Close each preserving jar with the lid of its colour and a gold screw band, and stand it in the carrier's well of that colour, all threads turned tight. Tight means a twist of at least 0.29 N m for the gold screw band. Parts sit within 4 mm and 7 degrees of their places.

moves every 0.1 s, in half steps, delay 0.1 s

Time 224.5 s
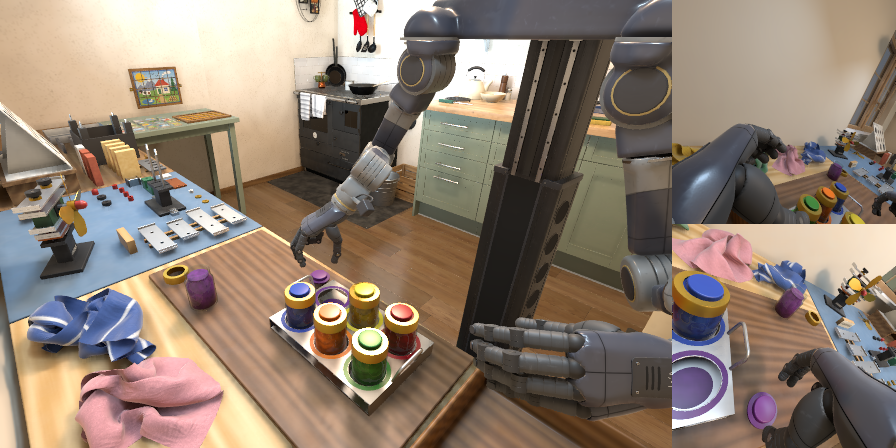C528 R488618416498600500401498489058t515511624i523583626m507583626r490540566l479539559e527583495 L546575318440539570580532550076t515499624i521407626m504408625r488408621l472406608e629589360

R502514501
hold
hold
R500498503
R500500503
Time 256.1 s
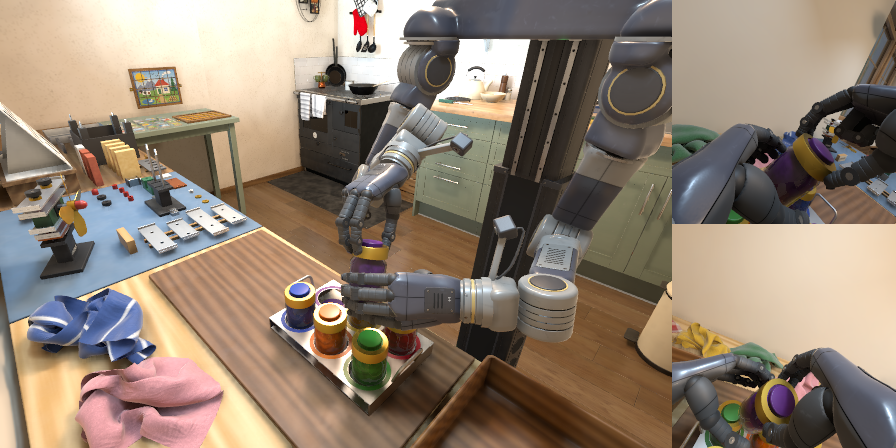C528 R512575365490591461426467442050t516515624i523580625m506579625r490543556l478542551e520588459 L516586353441539571581531550076t515499625i521408625m504408626r487407621l473406607e609593391

R475490539521464509500e468486533 L569474422
R473492545524458509500e461482535 L569474422
R471492548524454509500e457476537 L569474422502498501500
R471496548525452507500e453470539 L569474422
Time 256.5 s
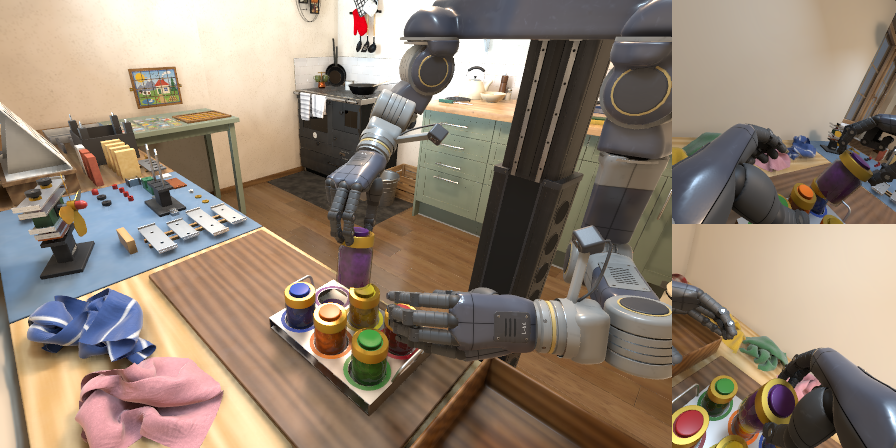C528 R506574373493596472446473420050t516515624i523580625m506579625r490543556l478542551e515585465 L529581338441539571581531550076t515499625i521408625m504408626r487407621l473406607e617594379

R472508550525450505500 L565474427
R474528548524450502500t500536490 L561476431
R475546544521454499500 L550480445e536482447
R477564541520460498500 L534488465e526486465
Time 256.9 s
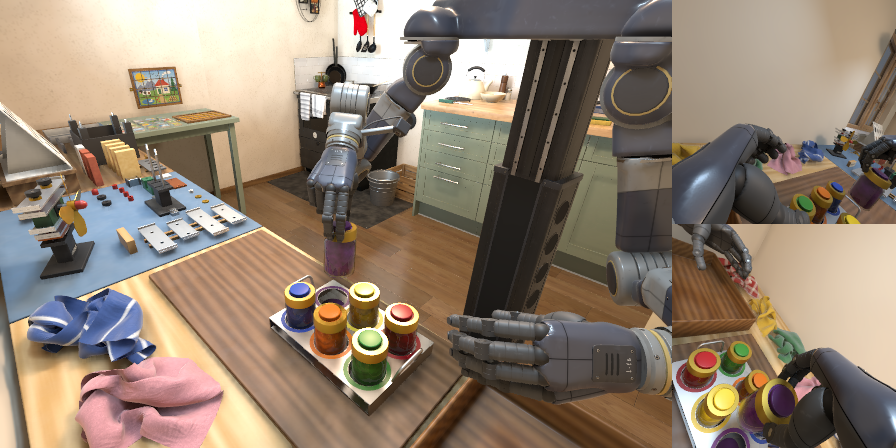C528 R499580385498600491484491402050t515515624i523580625m506579625r490543556l478542551e508580476 L544575320441538571580531550076t515499625i521408625m504408626r487407621l473406607e628590362

R482572532514470499500 L517494483
R491570521508480499500 L507496495
R497554510506488499500t503535491m500483495
R501534506
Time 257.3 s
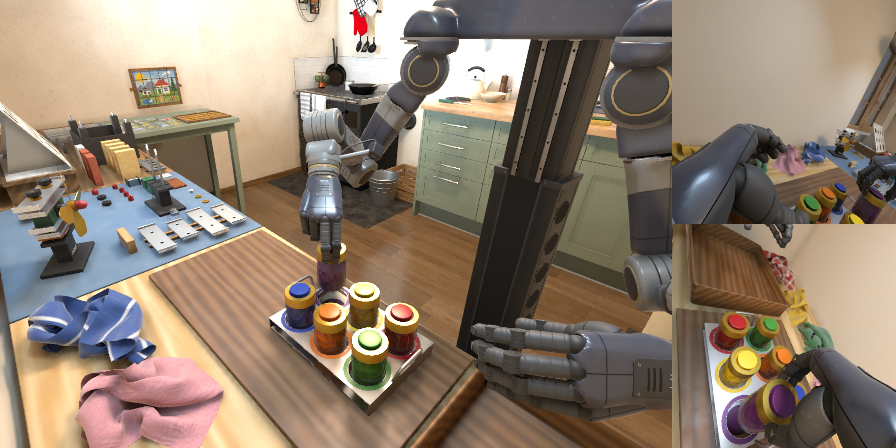C528 R496596390500600499501499400050t514515624i523580625m506579625r490543556l478542551e514582481 L546574318441538571580531550076t515499625i521408625m504408626r487407621l473406607e630589359

R502518501
hold
hold
hold
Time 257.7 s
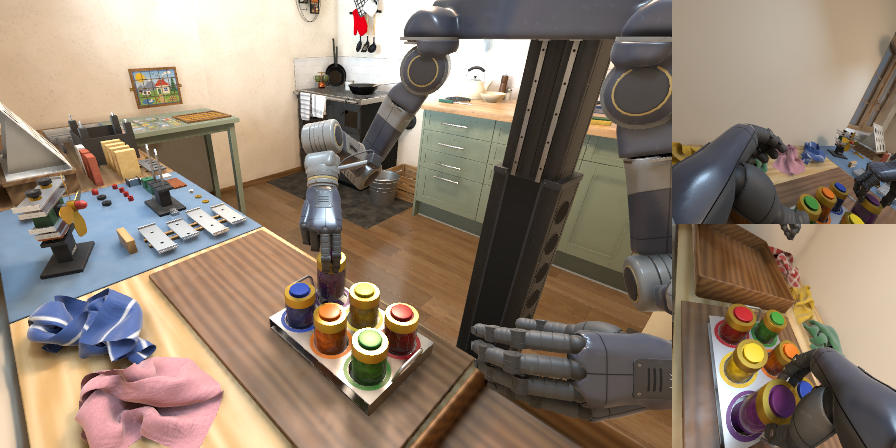C528 R496598390500600499502499400050t514515624i523580625m506579625r490543556l478542551e516583481 L546575318441538571580531550076t515499625i521408625m504408626r487407621l473406607e630589359

Rt504536490
hold
L503500503
R500494503
hold
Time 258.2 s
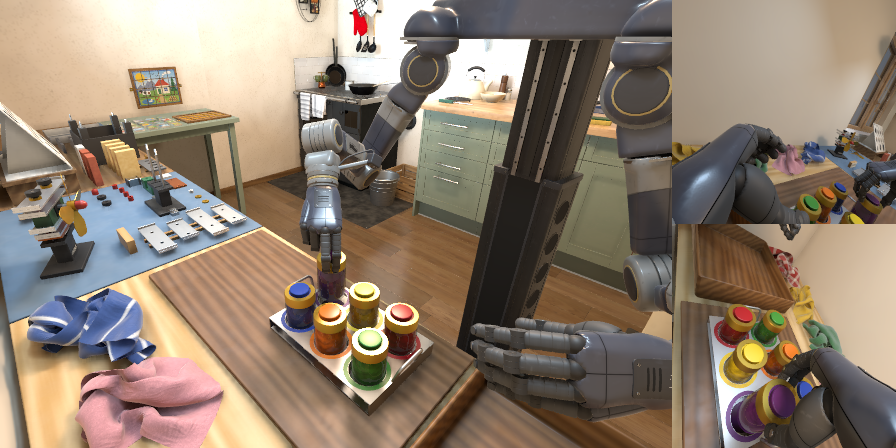C528 R496598390500600499501499400050t514515624i523580625m506579625r490543556l478542551e516583481 L547575318441538571580531550076t515499625i521408625m504408626r487407621l473406607e630589360

hold
hold
hold
R506502502
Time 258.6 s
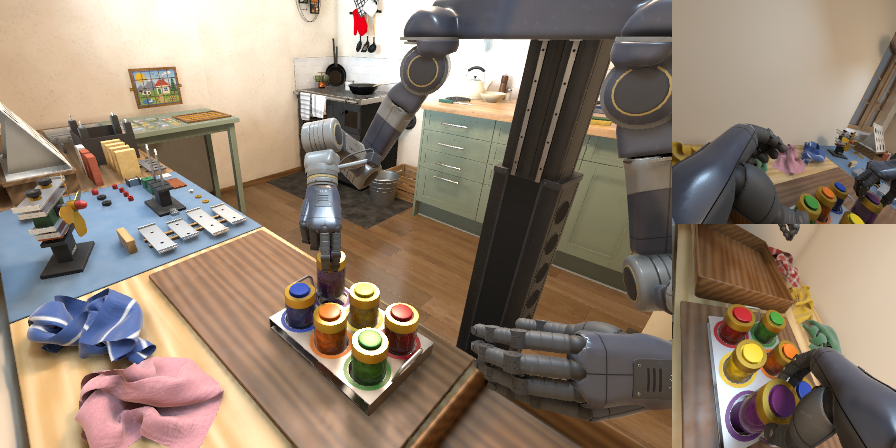C528 R496598390500600499501499400050t515515624i523580625m506579625r490543556l478542551e515583481 L547575318441538571580531550076t515499625i521408625m504408626r487407621l473406607e630589360

R507508501497500500500
R506512502
R503516503
R502518501
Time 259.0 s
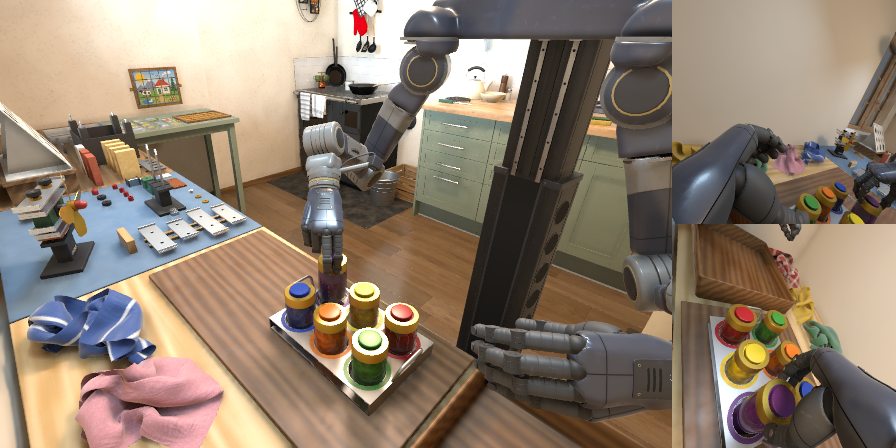C528 R497600390500600498501498400050t515515624i523580625m506579625r490543556l478542551e519585481 L547575318441538571580531550076t515499625i521408625m504408626r487407621l473406607e630589360

R500518503
R500520503
R503520503
R503514503e505502504
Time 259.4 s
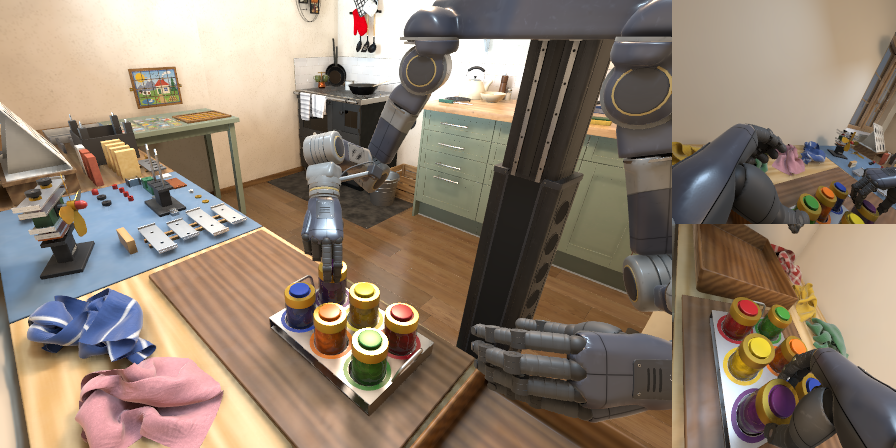C528 R497606390500600498501498400050t515515624i523580625m506579625r490543556l478542551e523587481 L546575318441538571580531550076t515499625i521408625m504408626r487407621l473406607e630589360

R502510501
hold
hold
hold
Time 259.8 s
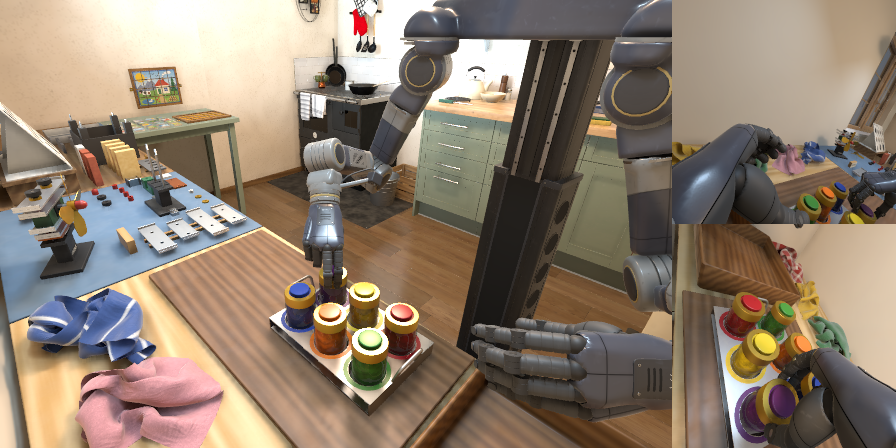C528 R497608390500600498501498400050t515515624i523580625m506579625r490543556l478542551e524587482 L547575318441538571580531550076t515499625i521408625m504408626r487407621l473406607e630589359

hold
R500500503
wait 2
Rt503527494i498486498m501487496
Rt501509499i499495500m500495499
R500498503t500499500i500501500m500501500
Rt500498500i500502500m500502500
R502498501t500497500i500503500m500503500
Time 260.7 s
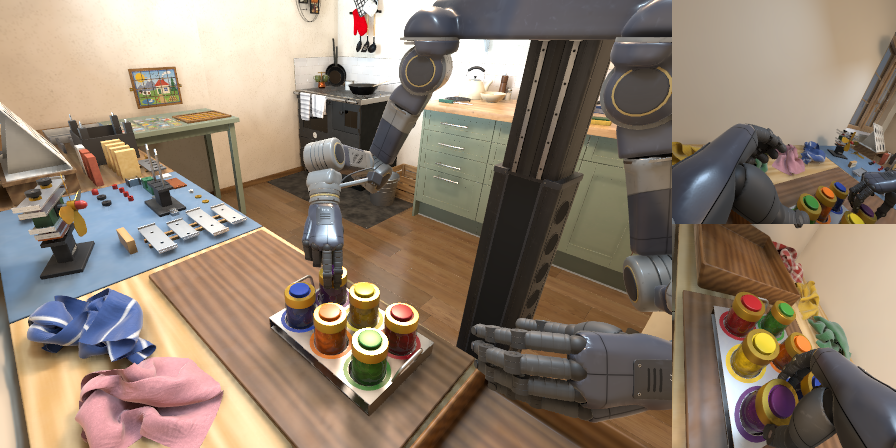C528 R497607390500600498501498400053t515513624i523581626m506580625r490543556l478542551e523587482 L547575318441538571580531550076t515499625i521408625m504408626r487407621l473406607e630589359

R502496501t500497500i500504500m500504500
R502486501t500492500i500508500m500508500r500498503l501498502
R502472501501500498500t500495500i500505500m500505500r500497504l500499503
R502448504t500494500i500504500m501505500r500499505l501498506
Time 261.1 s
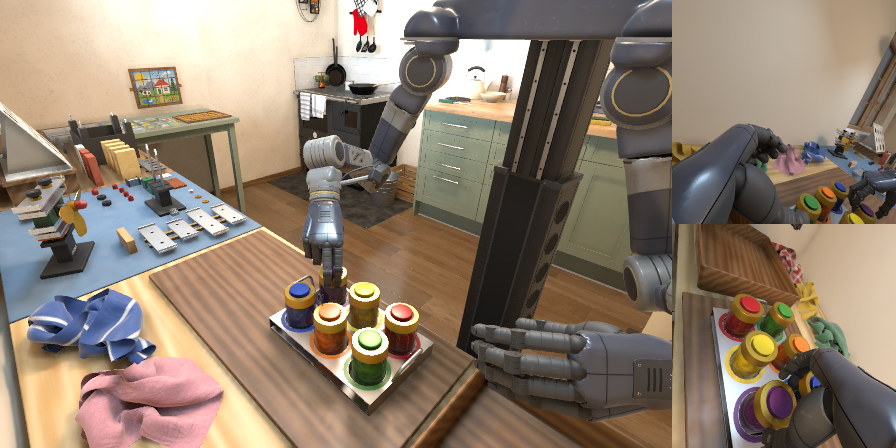C528 R497604390500600498501498400067t515506624i524588626m506588625r490541558l479540553e521586482 L547575318441538571580531550076t515499625i521408625m504408626r487407621l473406607e630589359

R504428508t500498500r500499503l500499505
R513414529r500500502l500499502
R522408549r500500502l500500502
R527412558r500500502e471474520
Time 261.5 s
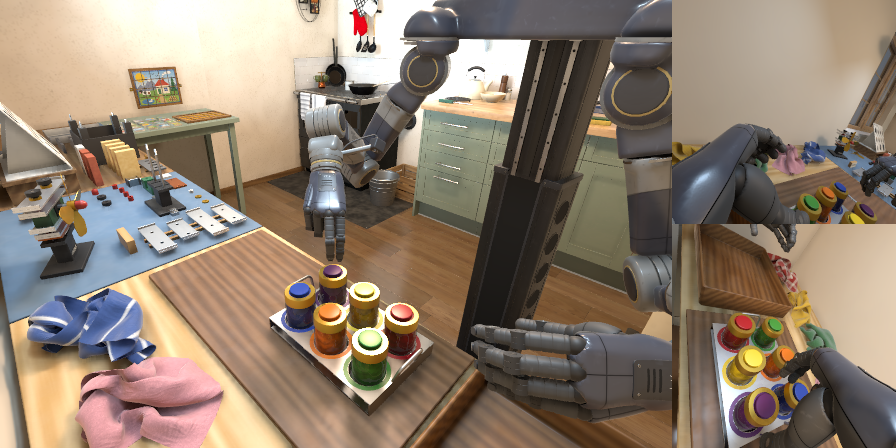C528 R499586396500600498501498400071t515504624i524589626m507590625r490541562l478539557e513581482 L546575318441538571580531550076t515499625i521408625m504408626r487407621l473406607e630589359

R524420556r500500502
R515442535r500500502l500500502
R505466512r500500502 L500500500
R502484501r500500502
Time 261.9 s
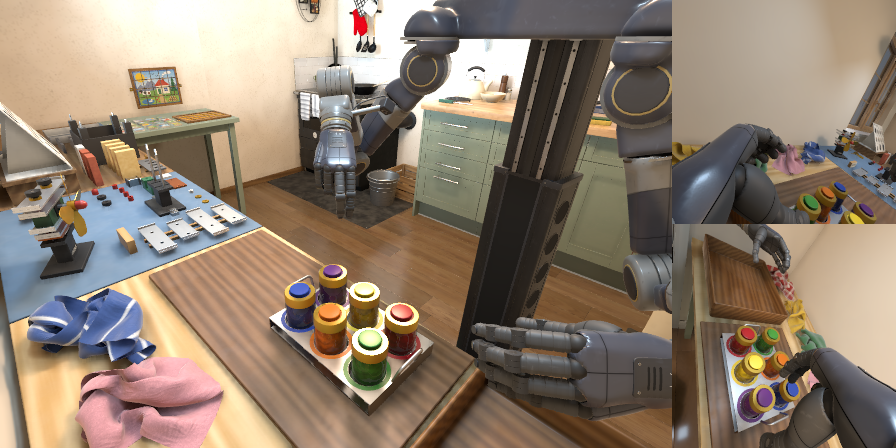C528 R503573404500600498501498400071t515504624i524589626m507590625r490541564l478539559e506576485 L547575318441538571580531550076t515499625i521408625m504408626r487407621l473406607e630589359

Rl501500500
hold
hold
hold
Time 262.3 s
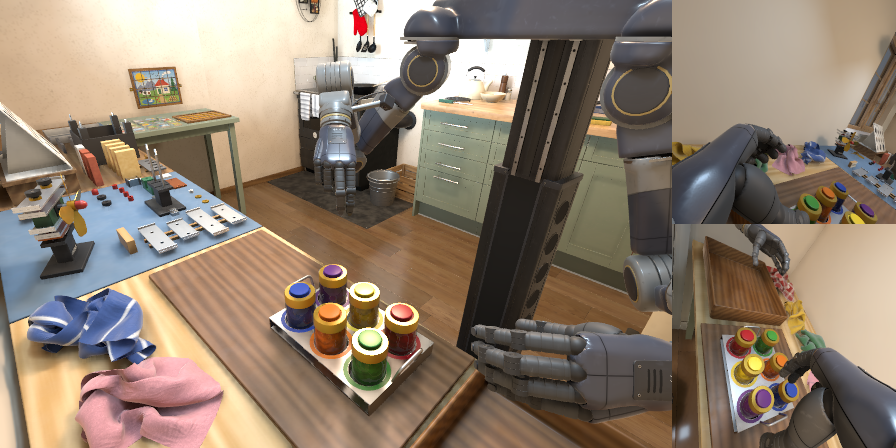C528 R503573404501600498501498400071t515504624i524589626m507590625r490541565l479539559e506576485 L546575318441538571580531550076t515499625i521408625m504408626r487407621l473406607e630589359

hold
hold
hold
hold
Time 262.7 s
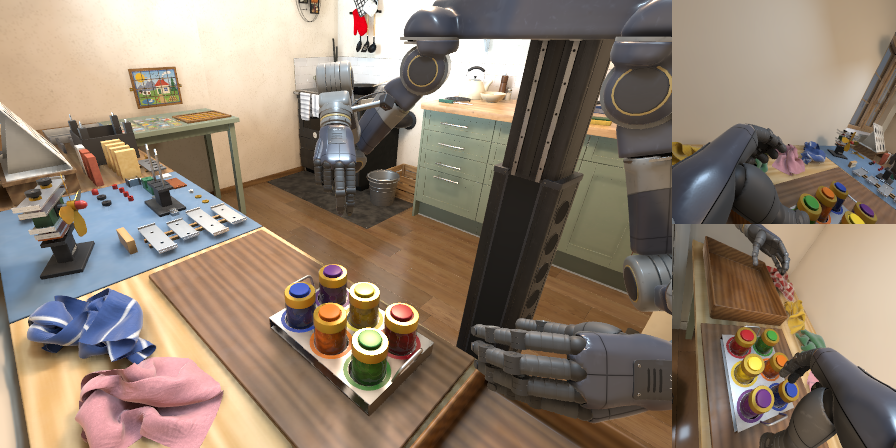C528 R503573404501600499501498400071t515504624i524589626m507590625r490541565l479539559e506576485 L546575318441538571580531550076t515499625i521408625m504408626r487407621l473406607e630589359

hold
hold
hold
hold
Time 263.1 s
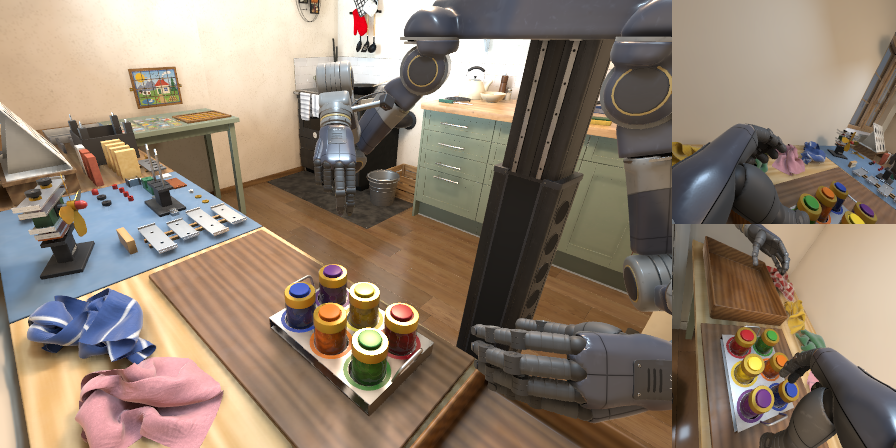C528 R503573404501600498501498400071t515504624i524589626m507590625r490541565l479539559e506576485 L546575318441538571580531550076t515499625i521408625m504408626r487407621l473406607e630589359

done
